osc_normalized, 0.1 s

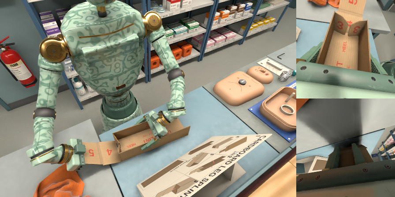R 484 -251 46, 7 67 -74, -99 11 0, 34. L 505 -51 61, -9 -82 -57, -99 11 -1, 105. Base. Camera 835 -177 722, -58 31 -75, 48 88 -2

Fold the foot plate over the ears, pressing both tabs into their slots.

[0.005, 0.040, 0.049, 0.000, 0.000, 0.000, 0.39, -0.001, -0.003, -0.019, 0.008, 0.003, 0.000, -0.82, 0.000, 0.000, 0.000]
